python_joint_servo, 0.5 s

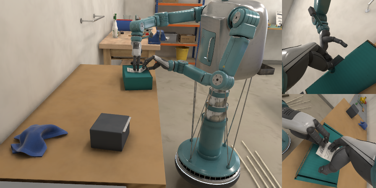R joints 87 10 -88 64 89 -68 -23, 538 -13 950, -7 -29 -95, 24 92 -30, 71, tips 15 3 124, 21 90 125, 4 89 125. L joints 20 13 -62 101 -76 -63 87, 502 24 943, 87 0 -50, -50 0 -87, 0, tips 16 -40 123, 21 -51 125, 4 -52 124. Torso joints 336. Base. Camera 691 1296 1331, -12 -91 -40, -99 12 2
right.servo_j([1.519, 0.173, -1.541, 1.114, 1.561, -1.189, -0.403])
right.gripper.move(0.071)
right.move_thumb(0.015, 0.003, 0.124)
right.move_index(0.021, 0.090, 0.125)
right.move_middle(0.004, 0.089, 0.125)
left.servo_j([0.354, 0.222, -1.075, 1.755, -1.327, -1.092, 1.515])
left.gripper.move(0.000)
left.move_thumb(0.016, -0.040, 0.123)
left.move_index(0.021, -0.051, 0.125)
left.move_middle(0.004, -0.052, 0.124)
torso.move(0.336)
base.move(0.000, 0.000, 0.000)

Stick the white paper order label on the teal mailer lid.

right.servo_j([1.516, 0.168, -1.545, 1.104, 1.560, -1.192, -0.408])
right.gripper.move(0.073)
right.move_index(0.021, 0.091, 0.126)
right.move_middle(0.005, 0.092, 0.126)
left.servo_j([0.363, 0.219, -1.064, 1.768, -1.306, -1.086, 1.489])
left.move_thumb(0.016, -0.039, 0.124)
left.move_index(0.021, -0.053, 0.125)
left.move_middle(0.004, -0.054, 0.124)
